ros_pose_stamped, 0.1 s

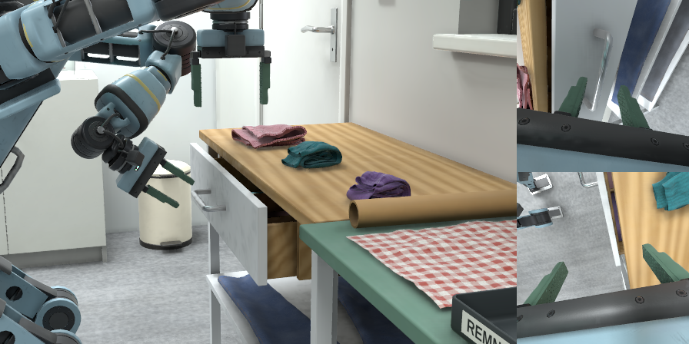R 455 -176 924, 0 0 -100, 100 1 0, 110. L 387 3 714, 82 0 -58, -58 0 -82, 46. Base. Camera 166 -1429 1085, 25 94 -22, 97 -26 0
right_pose: {position: {x: 0.4549, y: -0.1760, z: 0.9244}, orientation: {x: 0.704, y: 0.710, z: -0.001, w: 0.001}}
right_gripper: {position: 0.1097}
left_pose: {position: {x: 0.3873, y: 0.0027, z: 0.7140}, orientation: {x: -0.627, y: 0.629, z: -0.325, w: 0.325}}
left_gripper: {position: 0.0459}
base: {forward: 0.0000, left: 0.0000, turn_left: 0.000}

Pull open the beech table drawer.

right_pose: {position: {x: 0.4551, y: -0.1758, z: 0.9245}, orientation: {x: 0.704, y: 0.710, z: -0.001, w: 0.001}}
left_pose: {position: {x: 0.3982, y: 0.0029, z: 0.7070}, orientation: {x: -0.627, y: 0.629, z: -0.325, w: 0.325}}
left_gripper: {position: 0.0429}
